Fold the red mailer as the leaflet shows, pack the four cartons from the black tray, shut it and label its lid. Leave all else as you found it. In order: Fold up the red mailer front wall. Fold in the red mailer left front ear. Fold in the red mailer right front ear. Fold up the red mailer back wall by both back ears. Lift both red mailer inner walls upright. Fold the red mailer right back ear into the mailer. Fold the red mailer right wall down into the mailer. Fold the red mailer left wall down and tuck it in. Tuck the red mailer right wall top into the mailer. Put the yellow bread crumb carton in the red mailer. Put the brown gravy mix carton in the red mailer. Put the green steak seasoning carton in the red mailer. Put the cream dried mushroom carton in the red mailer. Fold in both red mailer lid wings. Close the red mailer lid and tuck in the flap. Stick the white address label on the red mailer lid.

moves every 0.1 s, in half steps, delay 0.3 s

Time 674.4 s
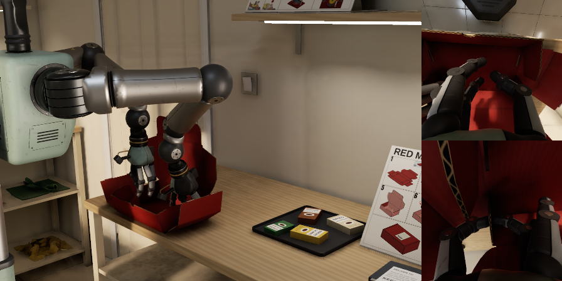C514 R482659676525593527433496574000t500489627i523587641m500505631r477583643e499549606 L439646694498600502434497575038t500505642i523490649m500449646r477487652e395542740

Li500515491r500511494
Rt500515493m500471469 Li500511492r500508494
L493492505i500508493r500506495e498480498
L489484514500500502500i500505494r500505495e496464499
L486480521502500502500i500504494r500505495e492468502
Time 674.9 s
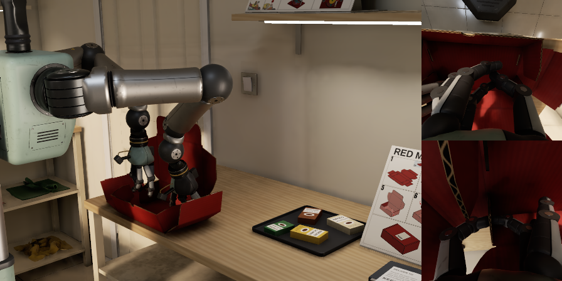C514 R482659676525593527433496574000t500489627i523587641m500505631r477583643e499549606 L439646694498600502434497575037t500504642i523513636m500449646r477507643e395542740

L486482521502500502500i500503494r500505495e487476507
L485482519502500502500i500503494r500504495
L487480519502500502500i500502494r500503495
L488482521503500504500i500502494r500503495
L486488521i500502494r500503495
